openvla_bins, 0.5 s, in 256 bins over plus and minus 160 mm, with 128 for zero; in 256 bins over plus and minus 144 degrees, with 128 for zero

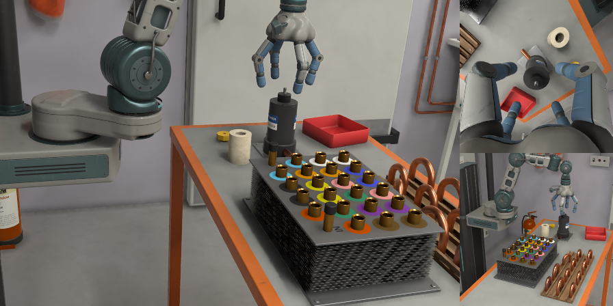R 132 -173 1353, -6 92 38, -34 -37 86, 102, tips 0 -61 157, 60 0 158, 0 60 157, -61 0 157. Base. Camera 531, 6 -92 -38

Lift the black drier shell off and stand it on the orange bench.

125 173 147 128 128 128 133 128 134 128 122 128 128 128 122 128 134 128 128 128 128 128
